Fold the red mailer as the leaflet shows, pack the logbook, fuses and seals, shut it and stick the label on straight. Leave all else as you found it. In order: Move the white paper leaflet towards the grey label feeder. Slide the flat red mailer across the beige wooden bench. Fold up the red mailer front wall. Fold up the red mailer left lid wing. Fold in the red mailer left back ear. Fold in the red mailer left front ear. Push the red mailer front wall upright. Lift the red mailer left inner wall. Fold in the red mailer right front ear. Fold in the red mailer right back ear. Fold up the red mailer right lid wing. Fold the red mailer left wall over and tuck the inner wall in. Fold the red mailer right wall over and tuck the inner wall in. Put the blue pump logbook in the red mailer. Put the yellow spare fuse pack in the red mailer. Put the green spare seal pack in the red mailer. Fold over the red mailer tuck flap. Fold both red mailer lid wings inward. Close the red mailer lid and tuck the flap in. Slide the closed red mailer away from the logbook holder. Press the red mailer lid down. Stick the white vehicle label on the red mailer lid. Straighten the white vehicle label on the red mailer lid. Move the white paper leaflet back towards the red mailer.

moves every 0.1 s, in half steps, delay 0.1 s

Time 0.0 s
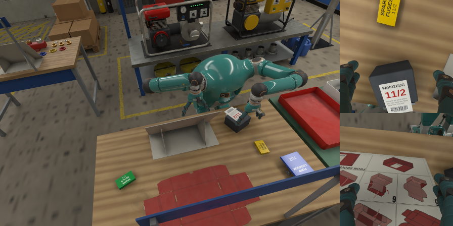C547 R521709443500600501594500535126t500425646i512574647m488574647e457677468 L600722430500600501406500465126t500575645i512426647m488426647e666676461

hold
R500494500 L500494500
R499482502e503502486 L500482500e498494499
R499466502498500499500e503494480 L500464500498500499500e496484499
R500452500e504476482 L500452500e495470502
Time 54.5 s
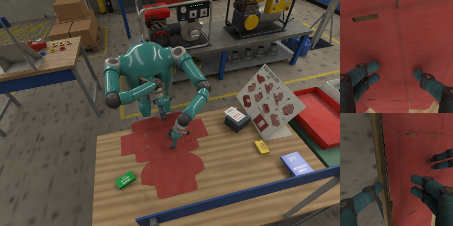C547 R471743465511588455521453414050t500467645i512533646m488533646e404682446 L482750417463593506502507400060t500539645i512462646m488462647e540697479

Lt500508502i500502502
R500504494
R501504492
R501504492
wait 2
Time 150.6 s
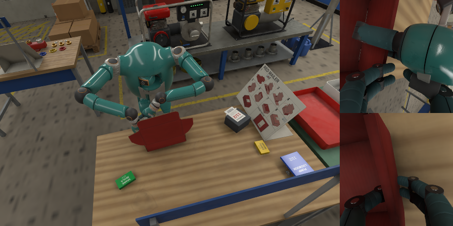C547 R442749427515599502402515489004t500488644i512508644m488511645e363671448 L435730435435569467439427469013t500521646i512490644m488491644e543689479

L505540498i500478505m500475506
L505540498i500476506m500473506
Li500474506m500470506
L507542498i500472506m500468506
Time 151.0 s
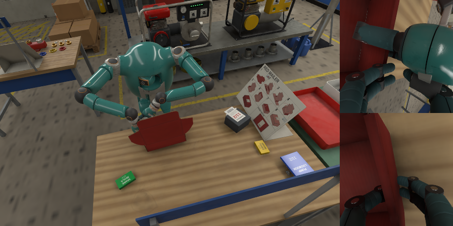C547 R442749427515599502402515489004t500488644i512508644m488511645e364671448 L435731435435569467439427469013t500521646i512490644m488491644e543689479

Li500470506m500466506
Li500469506m500464506
Li500468505m500463505
Li500467505m500462504
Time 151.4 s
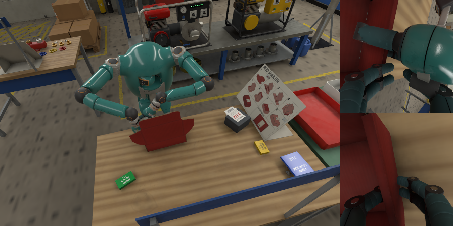C547 R442749427515599502402515489004t500488644i512507644m488510644e364671448 L435730435435568467439427469016t500521646i512487645m488489645e543689479

Li500467505m500462504
L503548497i500467504m500462503
L503536499i500467504m500462503
L504522501i500467504m500462503
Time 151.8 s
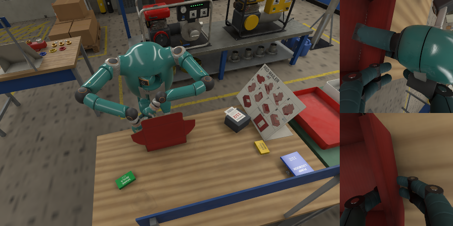C547 R442749427515599502402515489004t500487644i512507644m488510644e364671448 L435729435436569466439427469020t500521646i512483645m488484646e543688479

R501500498 L503512503502500501500m500463502
R501502498t500520490m500488495 L504502506m500467501
L509488510500500500500m500472501
L515478512i500482501m500478500
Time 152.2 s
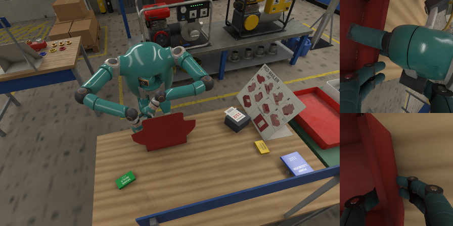C547 R442749427515599502402515488004t500487645i512507644m488510644e364671448 L434727435435569467439427470034t500521646i512470649m488470649e543687478

L525472513i500490500m500487500
L534468517i500501500m500497500
L554460526i500520498m500517499e554468533
L569460532i500523497m500525498e564464545
